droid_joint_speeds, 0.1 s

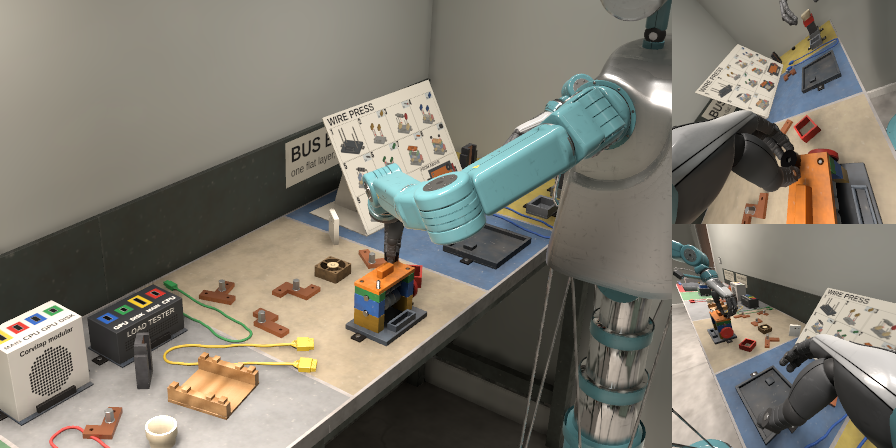R joints 1 32 2 126 72 -83 9, 333 -174 192, -29 50 -82, 87 50 0, 72, tips 15 3 124, 24 90 126, 7 90 125. L joints 44 72 -64 112 85 -42 -27, 395 277 129, 0 1 -100, -54 84 0, 21, tips 15 -30 124, 24 -66 125, 6 -66 125. Torso joints 431. Base. Camera -530 1637 1002, 55 -71 -44, -78 -62 1

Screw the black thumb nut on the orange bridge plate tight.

[0.00, 0.00, 0.00, -0.01, 0.00, 0.00, -0.01, 0.24, 0.000, 0.000, 0.000, 0.000, 0.000, 0.000, 0.000, 0.000, 0.000, 0.26, -0.52, 0.11, -0.81, 0.90, -1.31, -2.16, 0.93, 0.000, 0.000, 0.000, 0.000, 0.000, 0.000, 0.000, 0.000, 0.000, 0.000, 0.000, 0.000, 0.00]
